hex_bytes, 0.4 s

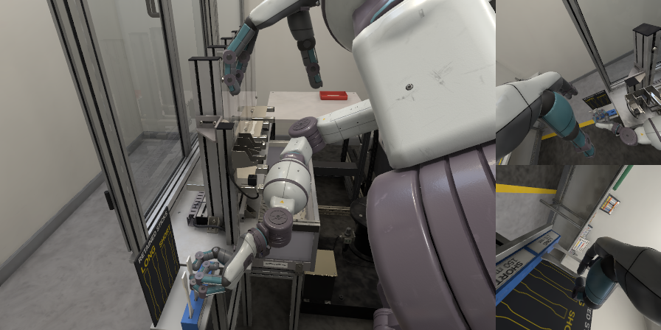R -159 585 494, -100 5 3, -3 7 -100, 0, tips 24 43 134, 27 72 136, 9 55 81. L 45 132 522, 0 100 0, 100 0 4, 119, tips 21 14 152, 30 -130 154, 6 -130 154. Base. Camera 984, -1 50 87, 100 3 0

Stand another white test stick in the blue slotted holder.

800800800800800800EA87FF7BA8007E78567FF8007EE88B800800800800800800000800800800800800800800800800800800800
